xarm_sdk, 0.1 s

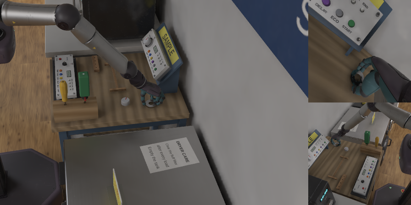R 720 -172 14, 0 0 -100, 100 -6 0, 49, tips 15 13 124, 24 77 125, 6 77 125, -10 41 62, -21 39 56. Base. Camera 297 -1507 1209, 24 72 -65, 96 -27 5
arm.set_servo_cartesian([720.5, -172.4, 14.2, -180.0, 0.0, 86.4])
arm.set_gripper_position(432)
arm.move_thumb(14.9, 13.2, 124.2)
arm.move_index(23.9, 76.9, 124.9)
arm.move_middle(6.0, 77.1, 124.8)
arm.move_ring(-10.0, 40.6, 61.7)
arm.move_little(-21.2, 39.1, 56.1)
base.move(0.0, 0.0, 0.0)

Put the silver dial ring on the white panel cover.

arm.set_servo_cartesian([719.8, -172.1, 16.3, -180.0, -0.1, 86.4])
arm.set_gripper_position(302)
arm.move_thumb(15.4, 17.9, 124.6)
arm.move_index(23.7, 74.5, 124.5)
arm.move_middle(6.0, 75.3, 124.4)
arm.move_ring(-10.1, 40.7, 60.7)
arm.move_little(-20.6, 38.8, 56.5)
base.move(0.1, -0.1, 0.0)
